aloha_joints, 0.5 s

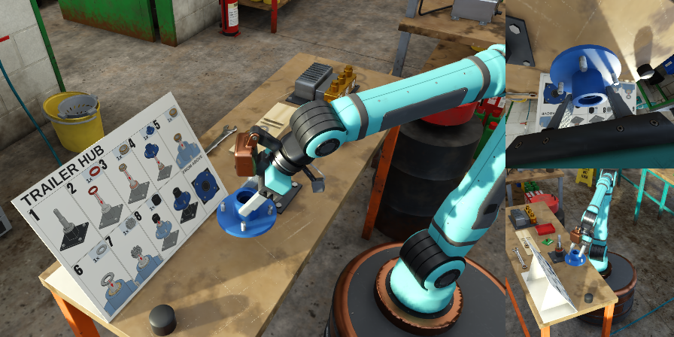R joints -70 -18 116 -15 48 26, 288 487 1006, 38 46 -80, -77 63 0, 58. Base. Camera -230 868 1644, 60 -46 -65, -61 -79 -1
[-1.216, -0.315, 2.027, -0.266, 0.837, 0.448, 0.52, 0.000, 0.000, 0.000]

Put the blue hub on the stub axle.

[-0.915, -0.398, 1.877, 0.125, 1.020, -0.207, 0.43, 0.000, 0.000, 0.000]
